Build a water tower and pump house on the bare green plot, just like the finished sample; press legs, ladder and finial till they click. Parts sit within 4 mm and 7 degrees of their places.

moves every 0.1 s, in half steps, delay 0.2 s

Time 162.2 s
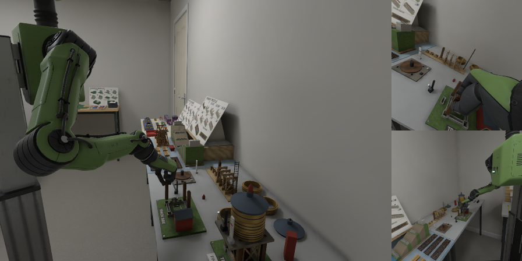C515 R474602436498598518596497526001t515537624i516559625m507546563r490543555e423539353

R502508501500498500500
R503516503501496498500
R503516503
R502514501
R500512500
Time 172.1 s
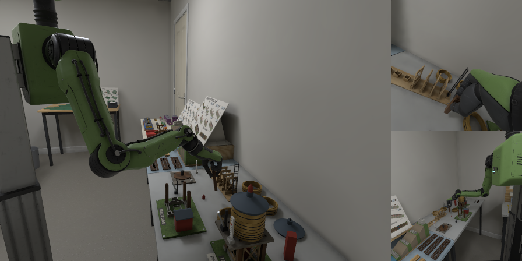C515 R521598443518598507598481508001t515535624i516557625m507544563r490542556e441555382

R500498476
hold
R500500500
hold
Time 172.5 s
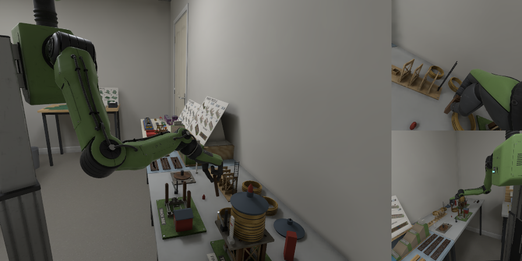C515 R521598439519598506598480508001t515535624i516557625m507544563r490542556e442551375

B500500499
B500500492
B500500482
B500500477
B500500485
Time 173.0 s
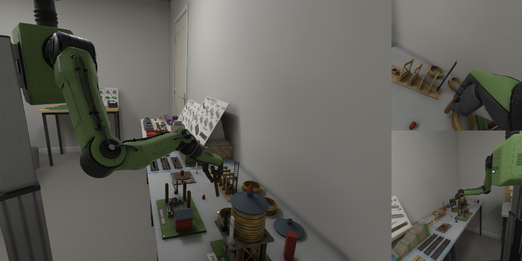C515 R521598435520598505598480506001t515535624i516557625m507544563r490542556e440551373

hold
Rt502509498i501493498m500501500r499501499
hold
hold
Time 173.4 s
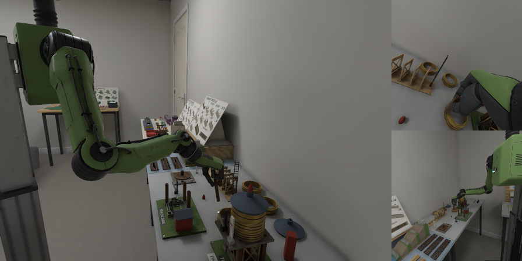C515 R521598430520598505598480503001t515535624i516557625m507544563r490542556e438551371

hold
R482492491498498499500
R465486480
R446478468496496500500
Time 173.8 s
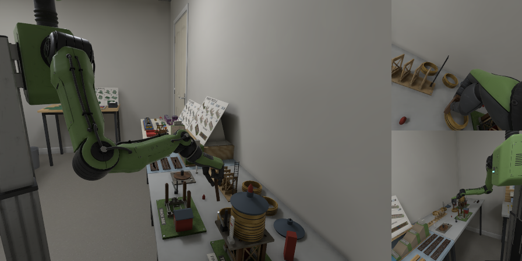C515 R521598431520598504598480503001t516536624i516558626m507545563r489543555e438550370

R432474460493494501500
R425474457494492504500
R425478461495490507500
R429488472496490509500
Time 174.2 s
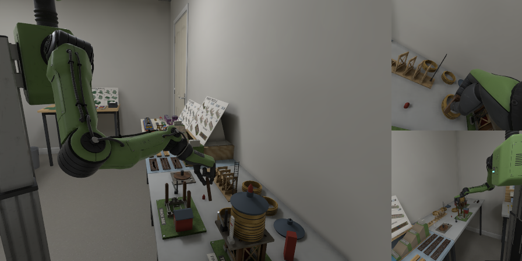C515 R509593423519598501598481507001t516536624i516558626m507545563r489543555e438536355

R434500482497490512500
R436514494503490514500
R436524498509490516500
R440536500512490518500
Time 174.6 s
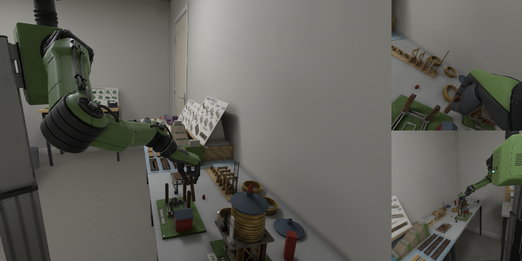C515 R493592418511599502598489516001t516536624i516558626m507545563r489543555e442520346

R444542501513490516500
R454540501512492513500
R468528498509494510500
R484514498
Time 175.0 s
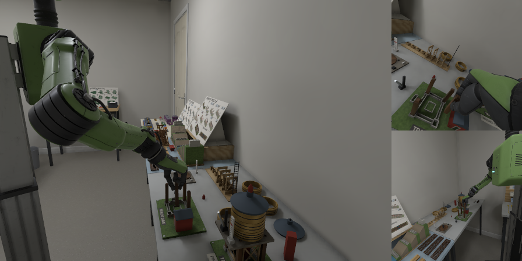C515 R482599419500600510598497521001t516536624i516558626m507545563r489543555e437520344

hold
R500500500500498500500
R500500500
hold
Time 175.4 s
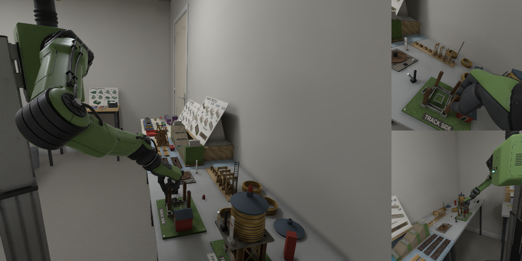C515 R479601419497599513597500524001t516536624i516558626m507545563r489543555e436520343

hold
R502508501t500507497i501491497
R502516501501498498500
R500516500
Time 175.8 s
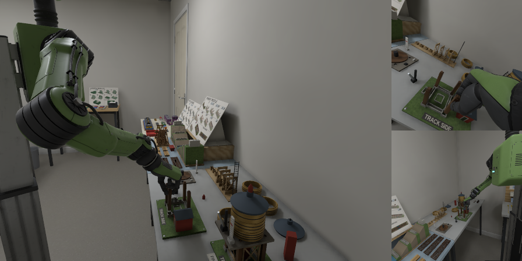C515 R479602419497599513597500524001t516536624i516558626m507545563r489543555e435521343

R499512502
R500512500
R500512500
R500512500500500500500
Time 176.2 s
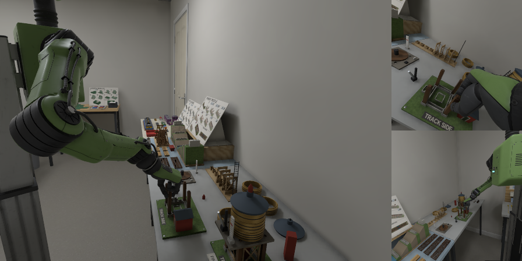C515 R479605419498599513597499525001t515535624i516558625m507545563r489543555e430525344

R499512502
R497512501
R500510500500500500500
hold
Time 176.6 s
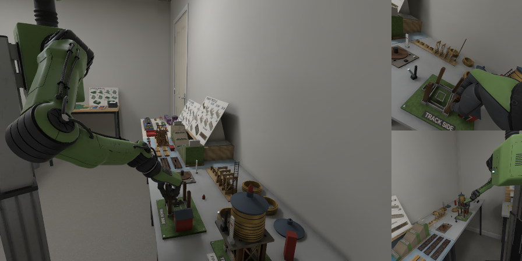C515 R479608419498599513597498525001t515535624i516558625m507545563r489543555e427529345

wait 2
Rt501504499i501496499
Rt500499500i500499500
Rt500498500i500502500
Rt500498500i500503500
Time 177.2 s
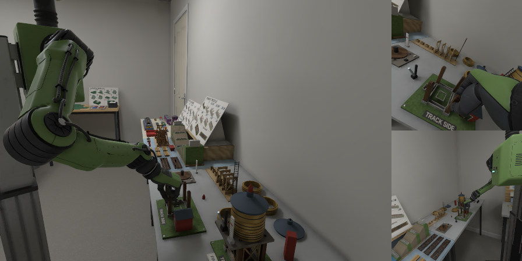C515 R479608419499599513597498525002t515535624i516558625m507545563r489543555e427529345

Rt500497500i499504500
Rt500496500i499505500m500500502r500499503
Rm500498506r500499505
Ri500503500m500499504r501499505
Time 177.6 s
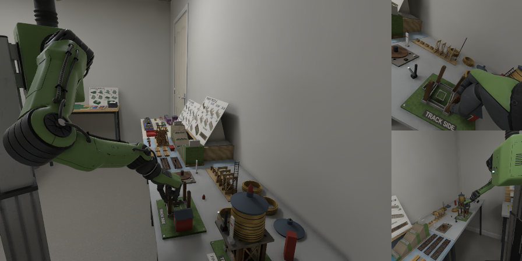C515 R479609419498599513597498525008t515531624i515562626m507545563r489543556e426530345

Rm500498505r501499505
Rm500498504r500499505
R499492502m500499504r500499504
R499480502r500499503
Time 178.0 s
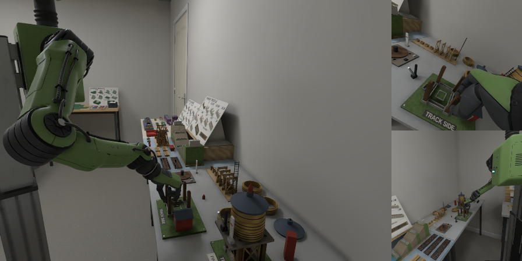C515 R479609419498599513597498525010t515529624i515565626m507543569r490541562e426530345

R500470500499500502500m500501502
R500468500
R499466502496500500500m499501502
R497462501494500500500
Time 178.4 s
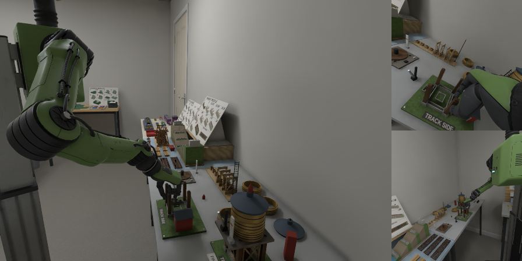C515 R479604419498599513597499525010t515529624i515566626m507543573r490540566e433522343

R497470501494498500500
R499486502t500499501
R500496500498500499500
hold
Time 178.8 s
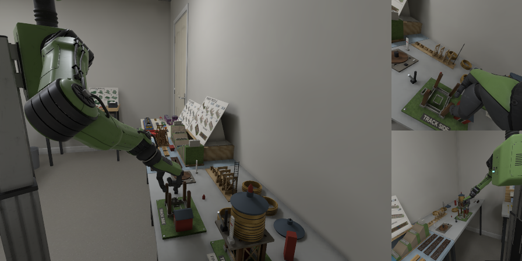C515 R479598419498600509597500526010t515529624i515566626m506543574r490540566e441515343

hold
Rt504502500i499503500m500500501
Rt528515496i499522500m500500514r500499507
Rt546533484i502548492m498529546r499508533
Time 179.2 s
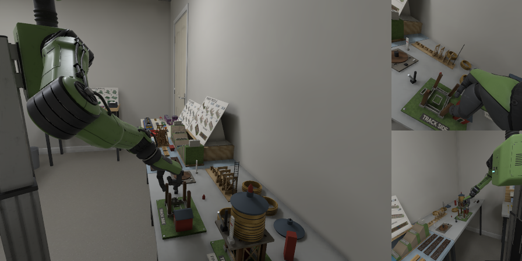C515 R479597419498600509597500526011t516528625i515566626m506543574r490540566e441515343

Rt544549468i506564478m497582543r495550553
Rt518555458i508549476m499600512r494594529
Rt493545463i509527480m501572484r494592493
Rt488525480i506509491r496553476
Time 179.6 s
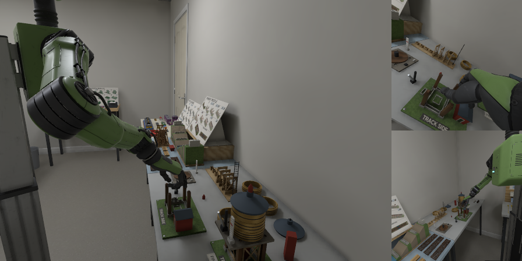C515 R479597419498600509597500526029t568569602i519626612m503600627r488569617e441515343

Rt493507496i502500500m500506495
Rt498492507i495478518m499481511r500495504
Rt494478513i491445529m499433515r502455522
Rt484465511i493426522m501405482r505411504
